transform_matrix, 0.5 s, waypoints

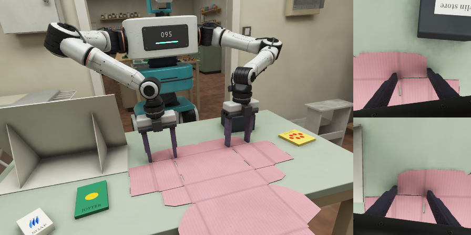R 429 -130 815, -1 6 -100, 16 98 5, 81. L 448 173 814, -1 -5 -100, -5 100 -5, 81. Base. Camera 1078 -258 1230, -89 26 -38, 31 95 -7
right matrix: -0.986 0.165 -0.007 0.429 0.164 0.985 0.056 -0.130 0.016 0.054 -0.998 0.815; gripper: 0.081
left matrix: -0.999 -0.052 -0.012 0.448 -0.052 0.998 -0.046 0.173 0.014 -0.046 -0.999 0.814; gripper: 0.081
base: 0.000 0.000 0.000

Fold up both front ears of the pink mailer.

right matrix: -0.957 0.161 -0.242 0.433 0.138 0.984 0.109 -0.127 0.256 0.071 -0.964 0.818; gripper: 0.080
left matrix: -0.966 -0.042 -0.255 0.451 -0.023 0.997 -0.077 0.168 0.257 -0.068 -0.964 0.818; gripper: 0.080
